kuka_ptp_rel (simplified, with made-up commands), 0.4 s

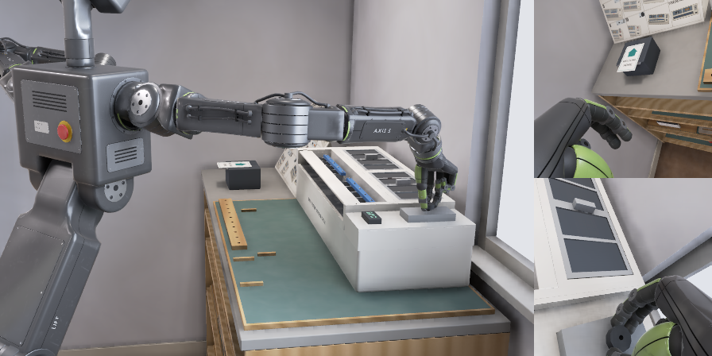R joints -24 92 19 61 115 -54 -36, 415 -679 197, -1 0 -100, 100 0 -1, 20, tips 15 32 123, 24 66 125, 6 68 125, -10 40 64, -21 39 57. L joints 123 71 -119 136 65 -69 70, 409 249 249, 1 1 -100, -100 1 -1, 47, tips 15 -16 125, 24 -78 126, 6 -78 126, -10 -40 66, -21 -39 59. Torso joints 450. Base. Camera -948 -1238 639, 78 57 -26, 59 -80 1

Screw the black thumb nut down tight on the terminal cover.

R: PTP_REL {A1 -1.47, A2 -7.62, A3 11.33, A4 15.42, A5 -39.76, A6 -4.15, A7 50.75}
R: GRIP(5.2)
R: SET_thumb({thumb_x 1.8, thumb_y 4.5, thumb_z -0.8})
R: SET_index({index_x -0.7, index_y -2.1, index_z -1.0})
R: SET_middle({middle_x 0.3, middle_y -2.2, middle_z -0.1})
R: SET_ring({ring_x 0.1, ring_y -0.1, ring_z -4.0})
R: SET_little({little_x -0.5, little_y 0.0, little_z -1.7})
L: PTP_REL {A1 -0.08, A2 -0.05, A3 -0.05, A4 -0.11, A5 -0.06, A6 0.10, A7 -0.01}
